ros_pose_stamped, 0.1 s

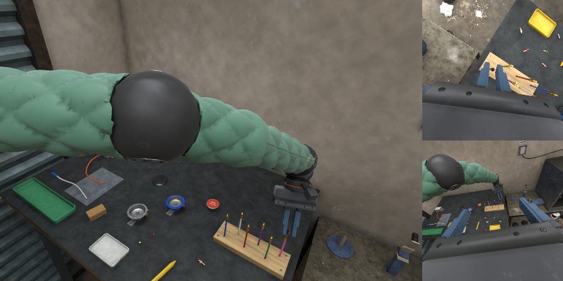R 635 -122 560, 53 78 -34, 84 -55 5, 110. L 951 257 146, -14 -48 -87, -96 28 0, 15. Camera 648 -154 727, 12 83 -54, 99 -11 6
right_pose: {position: {x: 0.6350, y: -0.1220, z: 0.5603}, orientation: {x: -0.714, y: -0.401, z: -0.514, w: 0.256}}
right_gripper: {position: 0.1100}
left_pose: {position: {x: 0.9508, y: 0.2571, z: 0.1460}, orientation: {x: 0.578, y: -0.774, z: 0.155, w: 0.207}}
left_gripper: {position: 0.0149}

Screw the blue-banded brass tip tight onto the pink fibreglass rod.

right_pose: {position: {x: 0.6359, y: -0.1210, z: 0.5601}, orientation: {x: -0.714, y: -0.401, z: -0.514, w: 0.256}}
left_pose: {position: {x: 0.9497, y: 0.2581, z: 0.1455}, orientation: {x: 0.761, y: -0.595, z: 0.203, w: 0.159}}
